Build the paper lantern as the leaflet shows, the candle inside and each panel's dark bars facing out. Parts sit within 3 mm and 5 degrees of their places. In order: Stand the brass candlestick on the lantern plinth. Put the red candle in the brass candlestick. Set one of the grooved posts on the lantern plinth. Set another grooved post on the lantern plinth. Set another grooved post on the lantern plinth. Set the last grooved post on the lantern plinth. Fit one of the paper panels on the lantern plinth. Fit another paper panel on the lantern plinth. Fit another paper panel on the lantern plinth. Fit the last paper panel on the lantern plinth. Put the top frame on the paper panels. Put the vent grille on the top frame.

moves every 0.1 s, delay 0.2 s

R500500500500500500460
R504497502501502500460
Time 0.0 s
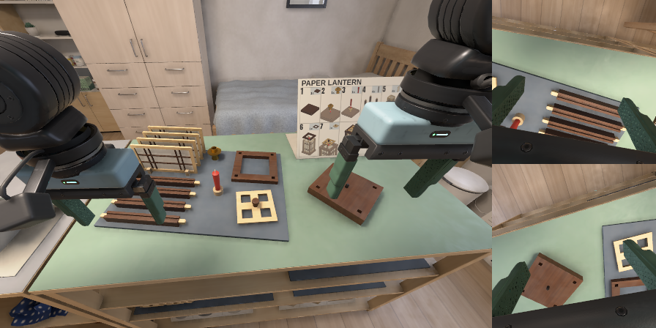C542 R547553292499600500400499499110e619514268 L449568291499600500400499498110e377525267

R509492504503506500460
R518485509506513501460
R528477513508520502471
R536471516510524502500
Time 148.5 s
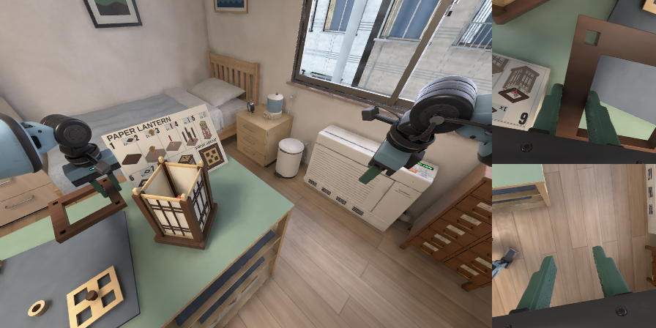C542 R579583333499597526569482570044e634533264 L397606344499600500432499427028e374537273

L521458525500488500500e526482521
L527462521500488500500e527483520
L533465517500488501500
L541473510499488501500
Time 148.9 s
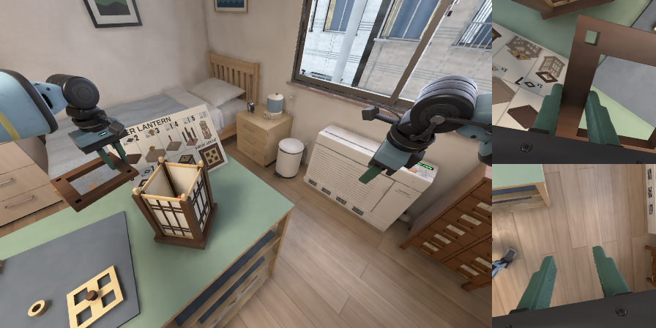C542 R579583333499597526569482570044e634533264 L405588355500600500446500416028e385529282

L547481503499487500500
L551489497500487500500e519489508
L552495493500488500500e518490507
L550500491500488500500e518493508
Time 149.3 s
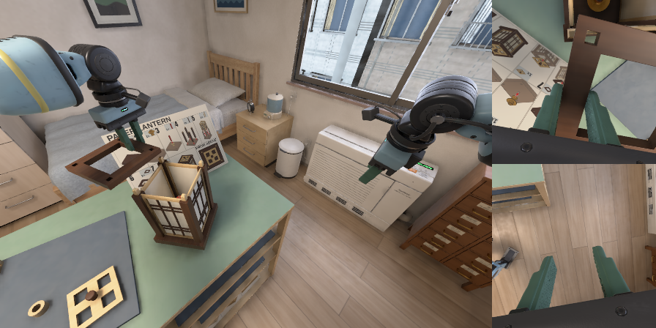C542 R579583333499597526569482570044e634533264 L423577358500600500464500407028e395524288

L546503491499489500500e518496508
L537508492499491500500
L527512494499494500500
L515511497500497499500
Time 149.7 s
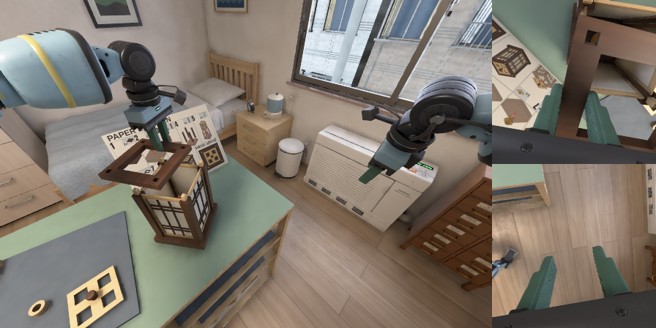C542 R579584333499597526569482570044e634533264 L444578355499600500480500402028e402523292

L507508499
L502504499
hold
hold
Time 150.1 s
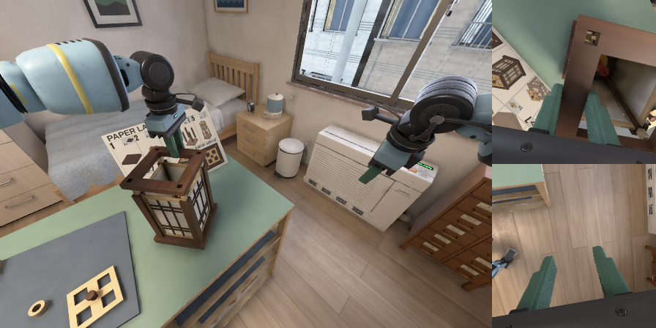C542 R579583333499597526569482570044e634533264 L450582354500600500484500401028e404524293

L499501500
L499504501500499501500
L499507501
L499508501
L499508501500500501500
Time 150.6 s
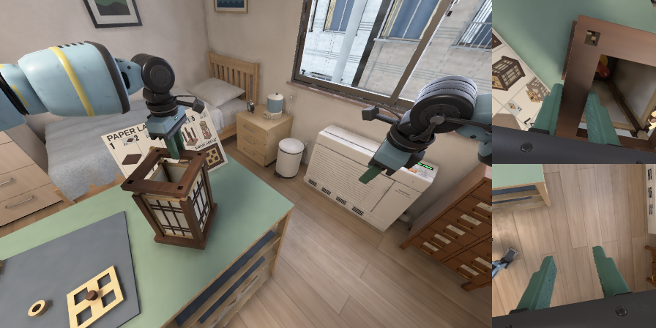C542 R579583333499597526569482570044e634533264 L450583354499600501485500401028e404525293

L499509501
L500510500
L500510499
L500507500
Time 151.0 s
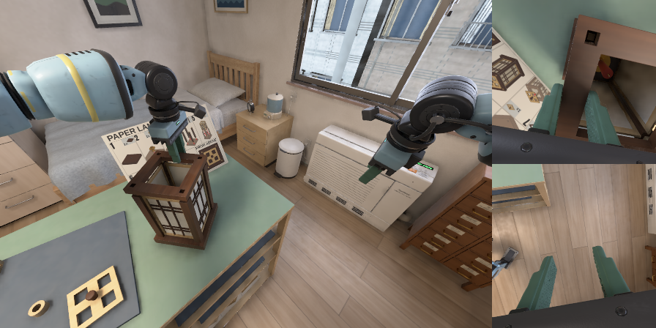C542 R579583333499597526569482570044e634533264 L449587355498600501485501401028e404527293

L500504500
hold
hold
hold
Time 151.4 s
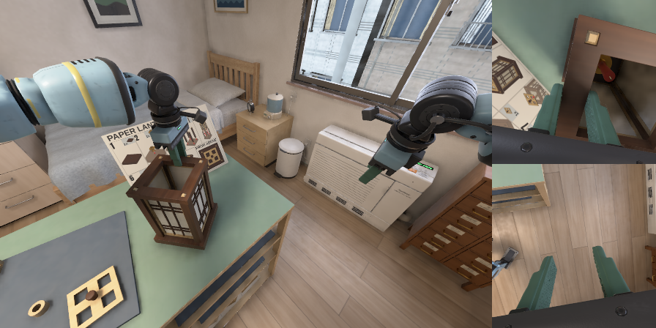C542 R579583333499597526569482570044e634533264 L449590355499600501485501401028e403528294

L500502500500500500521
hold
hold
hold
L500497500
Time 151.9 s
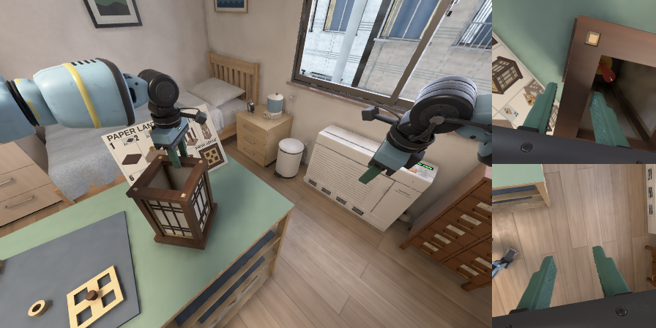C542 R579584333499597526569482570044e634533264 L449590354499600501485501401049e403528293

L499493499
L493485497e495490495
L485477493e488486490
L474475488500499500500e478488484
